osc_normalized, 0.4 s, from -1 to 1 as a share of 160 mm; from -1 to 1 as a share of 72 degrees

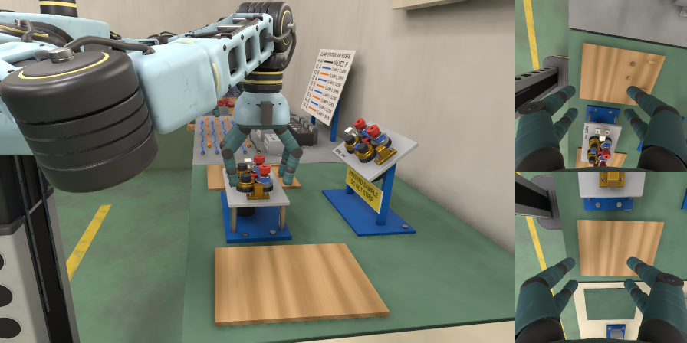R 401 -234 195, 1 1 -100, 100 -1 1, 69, tips 18 -43 131, 19 43 131, -19 42 131, -19 -43 131. L 395 266 206, -1 0 -100, 99 13 -1, 69, tips 19 43 131, 19 -43 131, -19 -43 131, -19 43 131. Base. Camera 308 -759 392, 16 93 -34, 99 -16 3

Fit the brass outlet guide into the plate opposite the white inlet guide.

[-0.030, -0.164, 0.036, 0.000, 0.000, 0.000, -0.25, 0.000, 0.000, 0.000, 0.000, 0.000, 0.000, 0.000, 0.000, 0.000, 0.000, 0.000, 0.000, 0.000, -0.002, 0.001, 0.000, 0.000, 0.000, -0.24, 0.000, 0.000, 0.000, 0.000, 0.000, 0.000, 0.000, 0.000, 0.000, 0.000, 0.000, 0.000, 0.000, 0.000, 0.000]
